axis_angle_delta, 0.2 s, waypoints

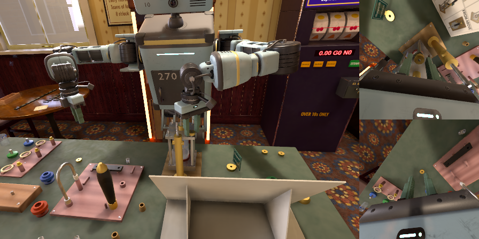R 346 -419 962, 0 0 -100, 53 85 0, 26. L 431 90 969, 0 0 -100, 64 -77 0, 34. Base. Camera 1042 137 1346, -87 -13 -47, -12 99 -5

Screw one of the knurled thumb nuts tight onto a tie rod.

right position: 0.0 0.0 0.0
left rotation: 0.00 0.00 1.00 26.5
